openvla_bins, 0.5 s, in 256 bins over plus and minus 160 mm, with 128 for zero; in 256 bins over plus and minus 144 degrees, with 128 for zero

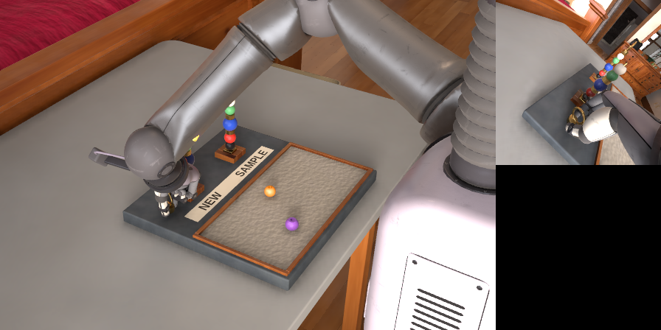R -122 65 1104, -18 76 63, 47 -49 73, 4, tips 13 29 104, 13 53 105, 6 37 60, -8 34 54. Base. Camera 713, 1 -82 -57

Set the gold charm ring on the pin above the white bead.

135 112 115 128 127 127 0 128 125 129 128 130 129 128 128 125 128 129 126 128 128 128
